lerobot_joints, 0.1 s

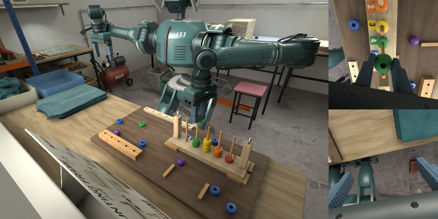R joints 122 82 -91 131 -66 110 -127, 286 -321 282, 0 0 -100, 0 -100 0, 110. L joints 111 72 -106 122 -83 90 -55, 370 303 175, 0 0 -100, 97 -25 0, 28. Torso joints 333. Base. Camera 848 534 530, -66 -53 -52, -61 79 -3
{"right_j1.pos": 121.6, "right_j2.pos": 82.0, "right_j3.pos": -90.7, "right_j4.pos": 130.8, "right_j5.pos": -65.6, "right_j6.pos": 109.8, "right_j7.pos": -126.9, "right_grip.pos": 100, "left_j1.pos": 110.6, "left_j2.pos": 71.7, "left_j3.pos": -106.1, "left_j4.pos": 122.1, "left_j5.pos": -82.8, "left_j6.pos": 89.7, "left_j7.pos": -55.3, "left_grip.pos": 26, "t1.pos": 332.6, "forward.pos": 0.0, "left.pos": 0.0, "turn_left.pos": 0.0}

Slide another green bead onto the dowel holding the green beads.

{"right_j1.pos": 121.6, "right_j2.pos": 82.0, "right_j3.pos": -90.7, "right_j4.pos": 130.8, "right_j5.pos": -65.6, "right_j6.pos": 109.8, "right_j7.pos": -126.9, "right_grip.pos": 100, "left_j1.pos": 110.1, "left_j2.pos": 71.8, "left_j3.pos": -106.3, "left_j4.pos": 122.1, "left_j5.pos": -83.3, "left_j6.pos": 89.1, "left_j7.pos": -55.3, "left_grip.pos": 21, "t1.pos": 332.6, "forward.pos": 0.0, "left.pos": 0.0, "turn_left.pos": 0.0}
